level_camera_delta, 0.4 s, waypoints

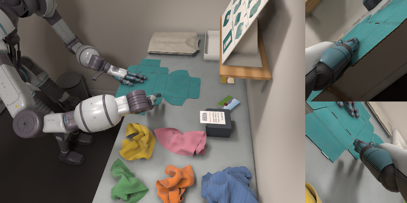R -47 885 765, 29 95 -5, 13 1 99, 35, tips 72 128 92, 38 178 119, 6 189 126. L -219 983 1125, 39 92 5, -89 37 26, 36, tips 72 -128 92, 38 -177 119, 6 -190 126. Base. Camera 1728, -5 71 70, 100 7 0

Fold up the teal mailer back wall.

R553493466495468491499i500500500m500500500 L499506500503501502501t506504502i499504505m500500500 B500500500
